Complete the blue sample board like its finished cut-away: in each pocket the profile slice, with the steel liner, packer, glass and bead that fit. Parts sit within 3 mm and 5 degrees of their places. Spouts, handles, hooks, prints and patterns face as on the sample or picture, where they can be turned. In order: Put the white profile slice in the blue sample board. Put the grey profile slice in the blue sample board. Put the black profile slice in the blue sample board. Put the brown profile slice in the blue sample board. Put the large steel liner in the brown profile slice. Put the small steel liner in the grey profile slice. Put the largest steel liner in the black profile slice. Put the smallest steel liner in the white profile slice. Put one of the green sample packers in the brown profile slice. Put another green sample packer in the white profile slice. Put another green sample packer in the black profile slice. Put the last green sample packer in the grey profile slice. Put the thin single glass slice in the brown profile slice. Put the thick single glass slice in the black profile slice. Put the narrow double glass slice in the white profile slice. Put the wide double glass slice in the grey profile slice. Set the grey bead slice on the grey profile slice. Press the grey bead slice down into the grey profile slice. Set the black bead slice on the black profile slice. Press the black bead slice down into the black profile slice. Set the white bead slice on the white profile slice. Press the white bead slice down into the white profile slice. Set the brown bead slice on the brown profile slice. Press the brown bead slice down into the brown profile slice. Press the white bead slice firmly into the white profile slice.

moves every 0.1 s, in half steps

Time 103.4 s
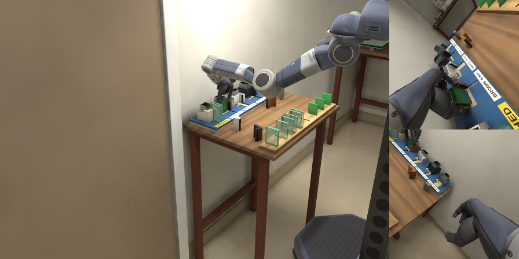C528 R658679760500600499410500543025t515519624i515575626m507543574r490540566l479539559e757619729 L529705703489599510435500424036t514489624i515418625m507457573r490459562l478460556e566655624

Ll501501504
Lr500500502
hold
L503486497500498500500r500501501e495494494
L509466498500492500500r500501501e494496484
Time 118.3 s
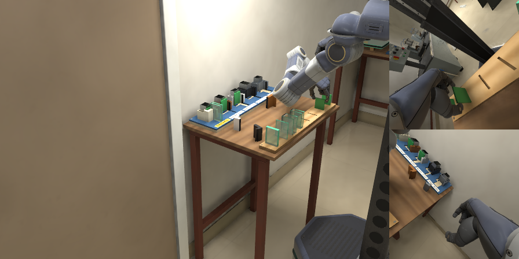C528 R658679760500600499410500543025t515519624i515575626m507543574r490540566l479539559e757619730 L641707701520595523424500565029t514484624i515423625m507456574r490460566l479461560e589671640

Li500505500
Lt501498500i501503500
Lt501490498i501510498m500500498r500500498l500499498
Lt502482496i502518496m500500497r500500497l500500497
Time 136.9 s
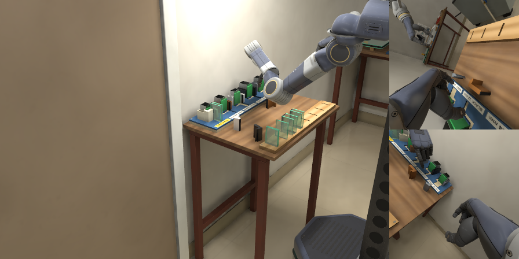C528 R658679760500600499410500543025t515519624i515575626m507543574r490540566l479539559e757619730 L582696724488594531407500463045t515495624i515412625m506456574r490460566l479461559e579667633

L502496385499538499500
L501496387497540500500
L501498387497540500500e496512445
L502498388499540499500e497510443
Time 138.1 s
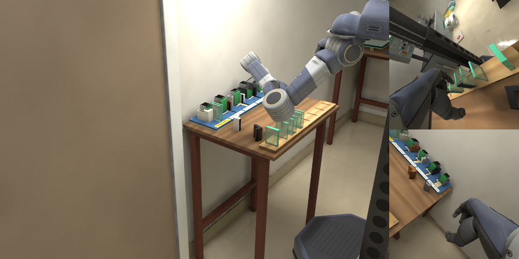C528 R658679760500600499410500543025t515519624i515575626m507543574r490540566l479539559e757619730 L584694652514595528412499547045t515495624i515412625m506456574r490460566l479461560e570660584

L501500397499536499500e484424425
L502500415499530499500e488426441
L501500438499522499500e489436461
L499500460499514499500e493456477
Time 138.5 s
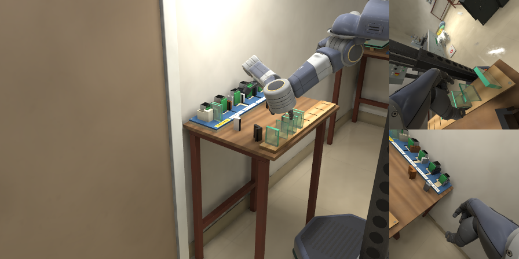C528 R658679760500600499410500543025t515519624i515575626m507543574r490540566l479539559e757619730 L584695636520595525423500564045t515495624i515412625m506456574r490460566l479461560e568645570

L500500479e493470490
L500498492499502501500e493478498
Le493482501
Le491482502
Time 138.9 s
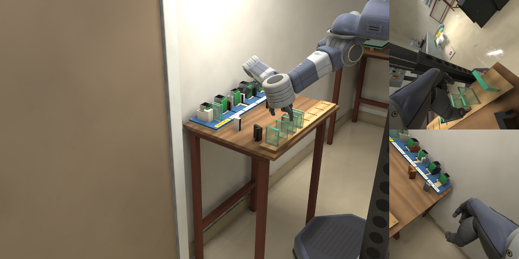C528 R658679760500600499410500543025t515519624i515575626m507543574r490540566l479539559e757619730 L584694634520595524424500565045t515495624i515412625m506456574r490460566l479461560e567640569

hold
hold
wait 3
L501502499
hold
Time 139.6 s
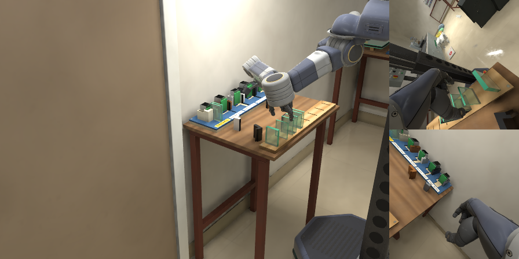C528 R658679760500600499410500543025t515519624i515575626m507543574r490540566l479539559e757619730 L584695634520595524424500565045t515495624i515412625m506456574r490460566l479461560e566638569

hold
hold
L503510500e491480505
L504522502t500499500i500501500e487472509
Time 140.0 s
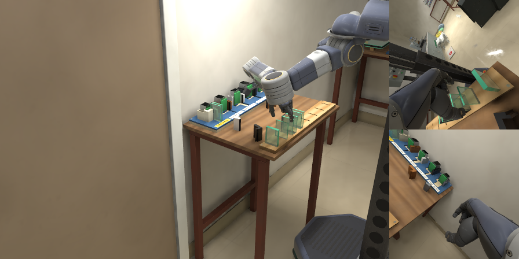C528 R658679760500600499410500543025t515519624i515575626m507543574r490540566l479539559e757619730 L584696635520595523424500565045t515495624i515412625m506456574r490460566l479461560e566637569

L503526500t500495500i501505500m500500499r500500499l500500499e492490509
L503524500t500497500i500503500m499500500r500500501l500501500e500508506
L501518499t500496500i500505500m499500500r500500501e501508501
L501510499t500496500i500505500m500500501r500500501
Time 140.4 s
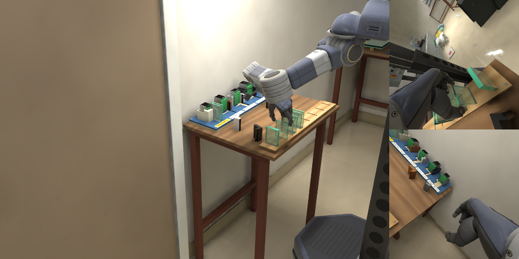C528 R658679760500600499410500543025t515519624i515575626m507543574r490540566l479539559e757619730 L584701635520595524424500565039t515491624i515417625m506456574r490460567l479461560e565636570

Lt500496500i500505500
L501500499t500496500i500505500l500499500
Lt500496500i500501500
Lt501494500i501507500m500500499r500500499l500499499
Lt501483498i502517497m500500497r500500497l500500497
Lt502473495i503528494l501500497
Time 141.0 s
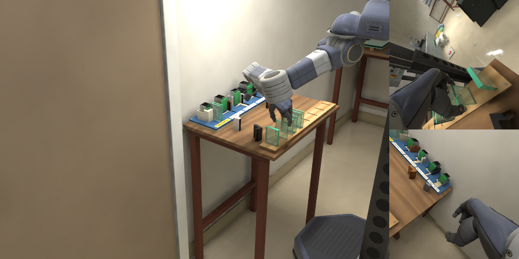C528 R658679760500600499410500543025t515519624i515575626m507543574r490540566l479539559e757619730 L585701635520595524424500565033t515487624i515421625m506456573r490460565l478461558e565636570

L501498499t502472494i503529493m500500497r500500497
L500490500500492500500t502470494i503530493m500500497r500500497l501499497
L499482501499482501500m500500497r500500497
L496476504497472503500m500500497r500500497
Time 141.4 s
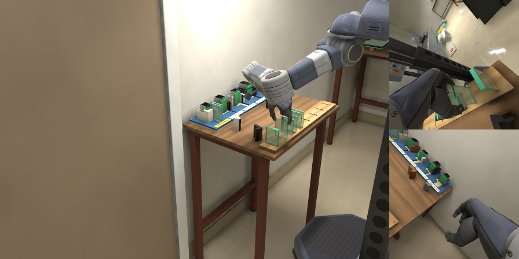C528 R658679760500600499410500543025t515519624i515575626m507543574r490540566l479539559e757619730 L584699635518595524419501558032t514486625i515422625m506456569r490460561l479460555e565636569

L492470509497466503500t503470493m500500497r500500497l500500498
L486470515497462503500
L485474516496462501500m500500497r500499497l500500498e503488489
L485478519496462501500e502488493
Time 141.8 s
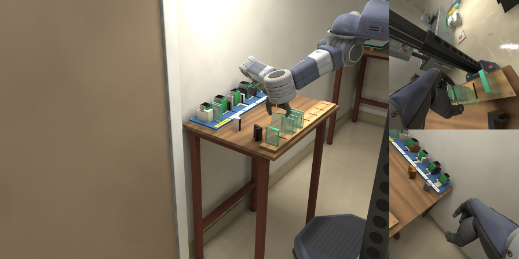C528 R658679760500600499410500543025t515519624i515575626m507543574r490540566l479539559e757619730 L581693639510596525406501533032t515486624i515422625m506456566r490460558l479460553e567635566

L482482522496462501500m500500497l500499498e502494496
L480484523496462501500e500494497
L482484522496462501500m500499498r499499499
L480486523496462501500
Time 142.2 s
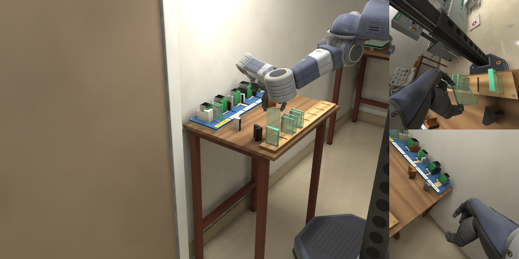C528 R658679760500600499410500543025t515519624i515575626m507543574r490540566l479539559e757619730 L576690644502597523400501505032t515486624i515422625m506456563r490459557l478459551e567633565

L482488524494462500500
L482490524496462498500r500499499l500499499
L479490524496462498500e499496501
L479490524496462498500e497492503
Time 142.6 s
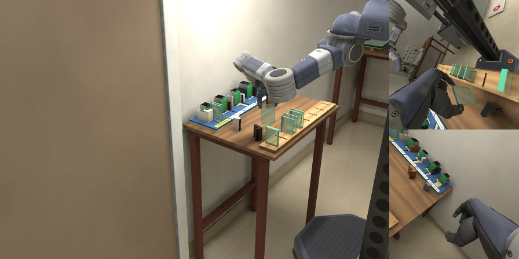C528 R658679760500600499410500543025t515519624i515575626m507543574r490540566l479539559e757619730 L571688650497598518403502476032t515486624i515422625m506455563r490458556l478458551e567633565

L480490526496464498500e497496503
L479492524496464498500e497496503
L479494524496462498500e497494503
L479494524496462498500e497494503
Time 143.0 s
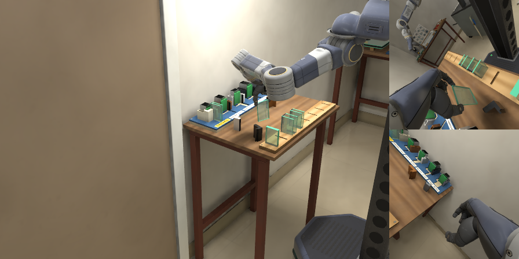C528 R658679760500600499410500543025t515519624i515575626m507543574r490540566l479539559e757619730 L566687655494599513414502450032t515486624i515422625m506455563r490458556l478458550e566632566

L477494526496464498500e496494504
L477492526497464497500e496494504
L480494526497462497500e496494504
L479496524497462497500e496492504
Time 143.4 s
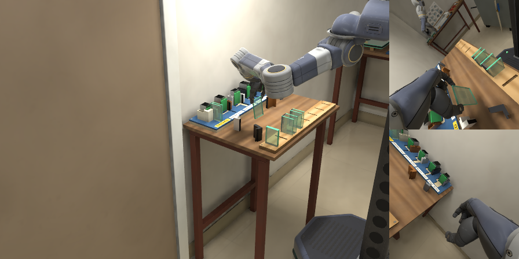C528 R658679760500600499410500543025t515519624i515575626m507543574r490540566l479539559e757619730 L561686661493599509431502427032t515486624i515422625m506455563r490458556l478458550e565630567

L477496526497462497500e492488509
L477494526497462497500
L479496524499462496500
L479498524499462496500
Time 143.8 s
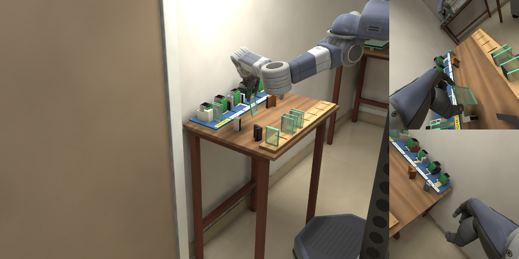C528 R658679760500600499410500543025t515519624i515575626m507543574r490540566l479539559e757619730 L556685667495600505455502411032t515486624i515422625m506455563r490458556l478458550e564628568

L477498526499464496500
L477496526499464496500e489482515
L477498526499462496500e489478515
L476498524500462497500e489474515
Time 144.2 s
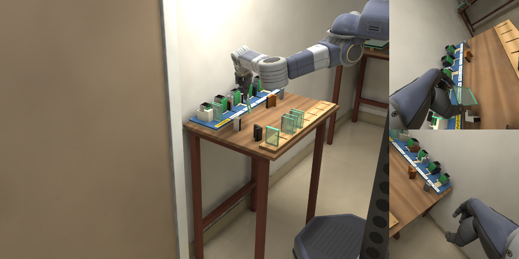C528 R658679760500600499410500543025t515519624i515575626m507543574r490540566l479539559e757619730 L551685673498600502481502402032t515486624i515422625m506455563r490458556l478458550e562625571

L478498523500462497500
L479498524500462494500
L479500524500462494500
L477500526502462496500
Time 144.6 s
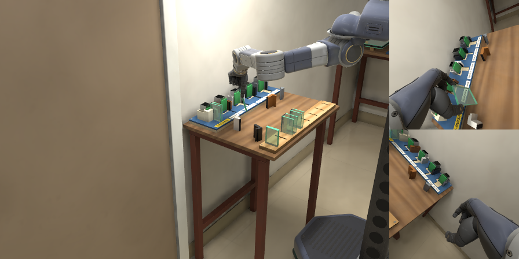C528 R658679760500600499410500543025t515519624i515575626m507543574r490540566l479539559e757619730 L546685678501600502510502400032t515486624i515422625m506455563r490458556l478458550e560620576

L476500524502462496500e489472526
L478502523502462496500e488472532
L478502523502462496500e488476535
L479502524503462495500e490482533
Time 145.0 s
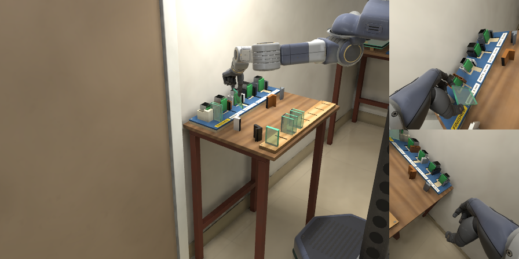C528 R658679760500600499410500543025t515519624i515575626m507543574r490540566l479539559e757619730 L540685684503600504537502407032t515486624i515422625m506455563r490458556l478458550e557614582

L479504524503462495500
L478506523502462496500
L478504523503462497500
L480510523504462496500
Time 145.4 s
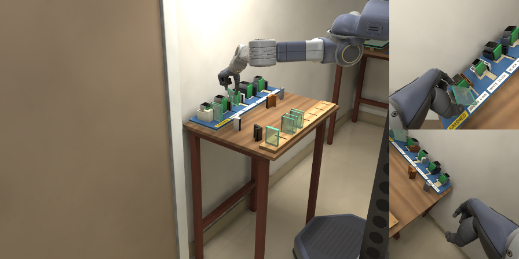C528 R658679760500600499410500543025t515519624i515575626m507543574r490540566l479539559e757619730 L536687690505600507562502421032t515486624i515422625m506455563r490458556l478458550e555613589

L482514519504462496500
L487518512503470497500
L493524507501480499500
L499524501501488499500e498512513
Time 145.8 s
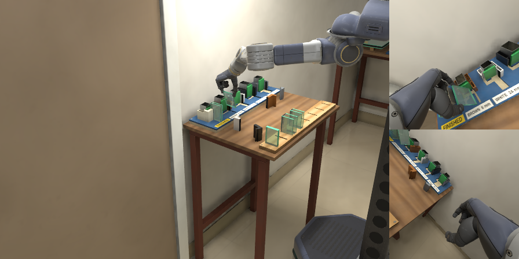C528 R658679760500600499410500543025t515519624i515575626m507543574r490540566l479539559e757619730 L533692693506599510576502435032t515486624i515422625m506455563r490458556l478458550e554618594

L501518499e500508506
L500508497
hold
L503502497
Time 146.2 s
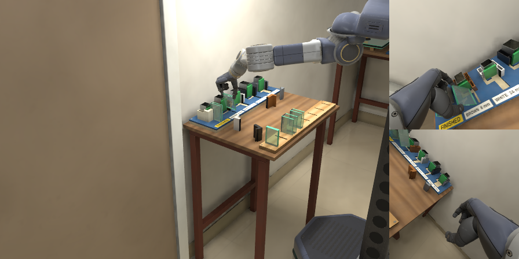C528 R658679760500600499410500543025t515519624i515575626m507543574r490540566l479539559e757618730 L533694693506599510577502436032t515486624i515422625m506455563r490458556l478458550e554620595

hold
hold
hold
L498504504504500496500
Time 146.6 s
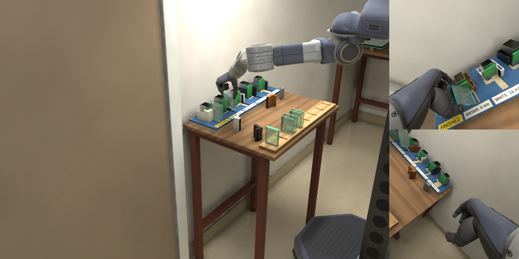C528 R658679760500600499410500543025t515519624i515575626m507543574r490540566l479539559e757618730 L533694693506599510577502436032t515486624i515422625m506455563r490458556l478458550e554620595

L497512508508500491500
L498516510506500492500
L498514507
L501510504
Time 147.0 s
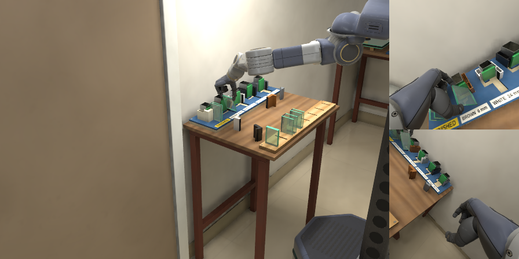C528 R658679760500600499410500543025t515519624i515575626m507543574r490540566l479539559e757618730 L532698695511599514577501436032t515486624i515422625m506455563r490458556l478458550e554623596

L501508501
L503504500
L501502499
L500502497500502500500
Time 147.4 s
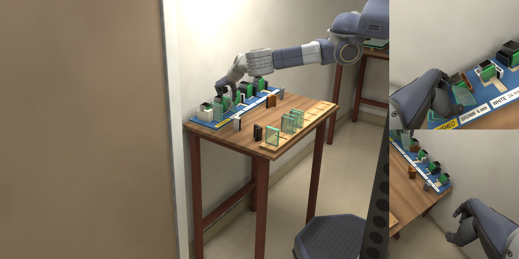C528 R658679760500600499410500543025t515519624i515575626m507543574r490540566l479539559e757618730 L532699696510599513577501436032t515486624i515422625m506455563r490458556l478458550e554624597

L499502496
L499500496498502504500
L501500499495502507500
L507498505490502509500
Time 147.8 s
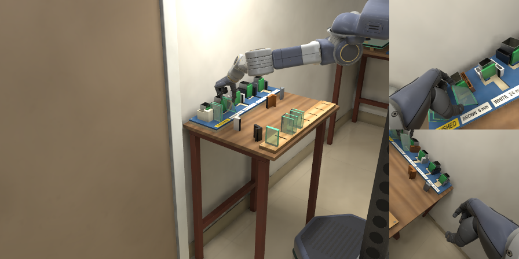C528 R658679760500600499410500543025t515519624i515575626m507543574r490540566l479539559e757618730 L532700695507599510575501434032t515486624i515422625m506455563r490458556l478458550e554624597

L511494509485500513500e495484537
L514492512484500515500e495476545
L512494511484500515500
L512496511484500515500
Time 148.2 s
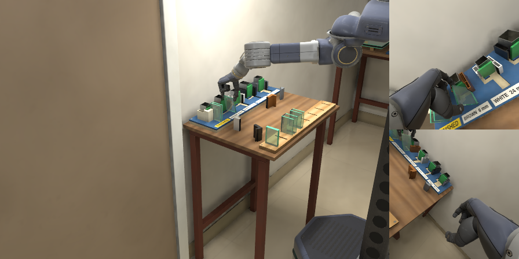C528 R658679760500600499410500543025t515519624i515575626m507543574r490540566l479539559e757619730 L534699698497600498575501434032t515486624i515422625m506455563r490458556l478458550e553620605

L512496511484498515500
L511496509484498515500
L512498511482500516500
L516502515478498517500
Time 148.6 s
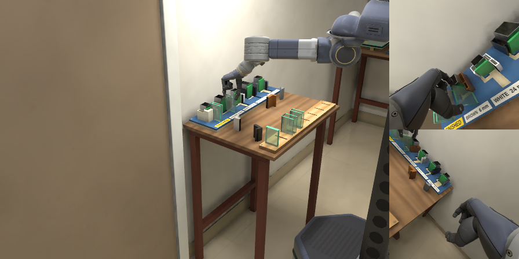C528 R658679760500600499410500543025t515519624i515575626m507543574r490540566l479539559e757619729 L536698700485598485576501434032t515486624i515422625m506455563r490458556l478458550e554618616

L518504517476496519500
L511504512484498512500
L504504504493498501500
hold
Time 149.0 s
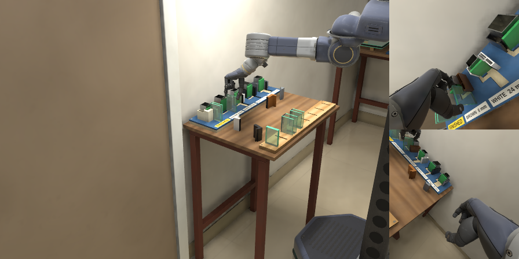C528 R658679760500600499410500543025t515519624i515575626m507543574r490540566l479539559e757619730 L538699702480595475577499436032t515486624i515422625m506455563r490458556l478458550e556618626

hold
L499498496500500500500
L500498497
hold
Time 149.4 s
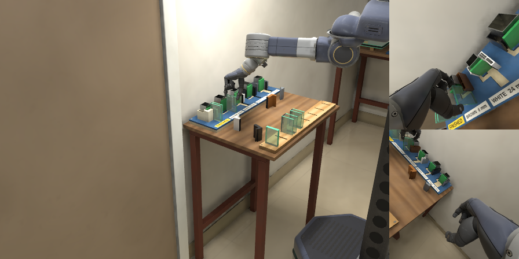C528 R658679760500600499410500543025t515519624i515575626m507543574r490540566l479539559e757619729 L538699702480595474577499436032t515486624i515422625m506455563r490458556l478458550e556619626

hold
Lt501485498i502516498
Lt499500500i500501500
Lt500502500i500499500
Lt500503500i500497500
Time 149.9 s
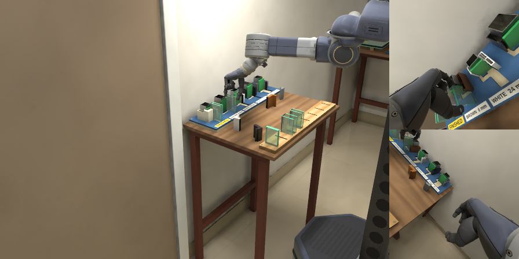C528 R658679760500600499410500543025t515519624i515575626m507543574r490540566l479539559e757619729 L538699702480595475577499436036t515489624i515420626m506455563r490458556l478458550e556619626

Lt500503500i500497500
L500498497t500507500i500492500m500501503r500501502l500501501
Lt500505500i500492500m500500506r500503503l501502505
L500498497t500503500i500492500m500500506r500502506l500502504
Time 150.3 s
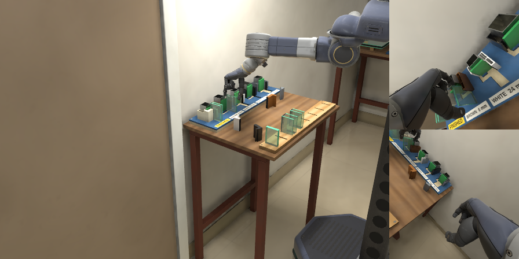C528 R658679760500600499410500543025t515519624i515575626m507543574r490540566l479539559e757619729 L538699702480595475577499436044t515494625i515415626m506456567r490460558l478459553e556618626

Li500493499m500500506l501502506
L499500496t500499500i500494499m500501505r500500503l500500503
Lm500501505r500500502l500500503
Lr500500502l500500502
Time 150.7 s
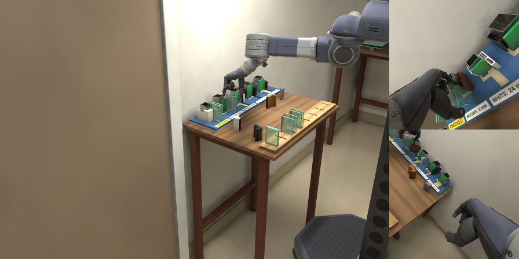C528 R658679760500600499410500543025t515519624i515575626m507543574r490540566l479539559e757619730 L538699702480595475577499436045t515494624i515410625m506457573r490460563l478460557e556618626

Lr500500502l501501502
Li501499500r500500502l501500501
R494498487t500492500i500508500 L499488493i501500500r500500502l501500501
R481498466500502500500t500486500i500514500 L498466483501502499500
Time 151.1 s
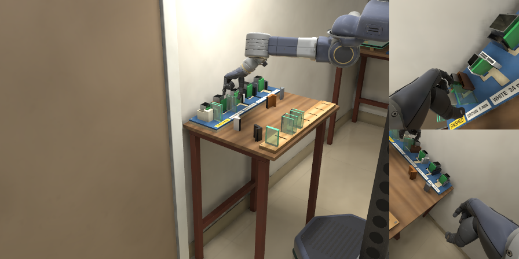C528 R657679758500600499410500543030t515516624i515578626m507543574r490540566l479539559e757619730 L538697701480595475577499436045t515493625i516410625m506457574r490460565l479461559e556618625

R466500442499504501500 L492450461504504496500i500501500
R455498420499504501500 L487444434506506495500i499503501e488456412
R447498408497504500500 L485448411506508495500e493454391
R444500405496504501500 L483458403506508495500i500503500e502464385
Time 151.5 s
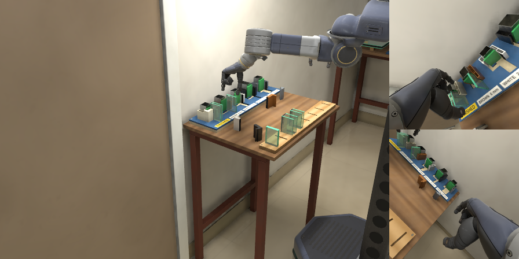C528 R647679741500600497411501546045t515505624i515588626m507543574r490540566l479539559e751622737 L535686686482596480573499432044t515493625i515412626m506457574r490460566l479461559e554610608

R444502408497506503500 L481468398507506493500e513468383
R445500409497506503500 L480474397507506493500
R445500409496506501500 L480478397505508493500e532492380
R445502409496504501500 L480482397505508493500e542496385
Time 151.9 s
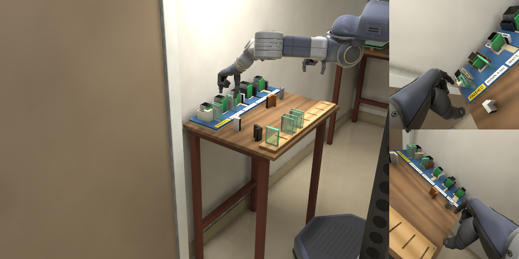C528 R635680722498600495413501549045t515505624i515588626m507543574r490540566l479539559e730631752 L530681665486598485570499428043t515493625i515414625m506457574r490460566l479461559e559605581

R446502406497504503500 L482486396506506495500e553488394
R446502406497506503500 L482488396506506495500e561482403
R447502408497506503500 L480488394506506495500e566484412
R445504409497504503500 L480490394505506493500e568486420
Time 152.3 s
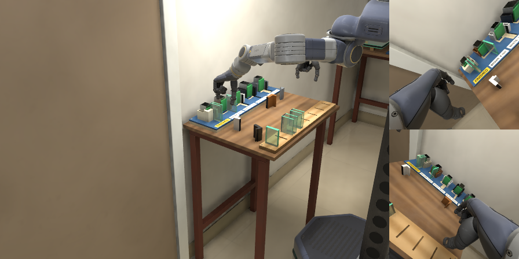C528 R622680702496600493415500553045t515505624i515588626m507543574r490540566l479539559e694639758 L526678642489599490566500425043t515493625i515414625m506457574r490460566l479461559e572602559

R447504408496504501500 L482492396505508493500e566496433
R447504408496504501500 L480492397505508493500e564514437
R447504408497504503500 L480494397506508495500e564536440
R447504408497504503500 L482496396505508493500e559546449
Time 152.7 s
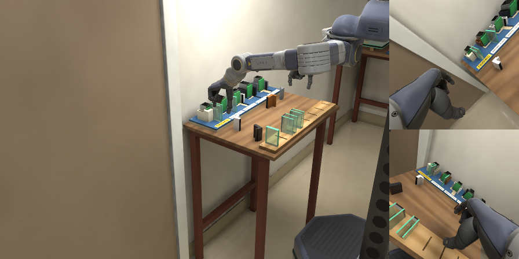C528 R610682682494599490417501556045t515505624i515588626m507543574r490540566l479539559e662645747 L521677620493600495562500422043t515493625i515414625m506457574r490460566l479461559e586604545

R448504409497504503500 L483498397505508493500e550556460
R448506409496504504500 L484500399505508493500e543554470
R448508409496504504500 L484502407503508495500e529542482
R450508411497504503500 L489504424503506495500e516536491
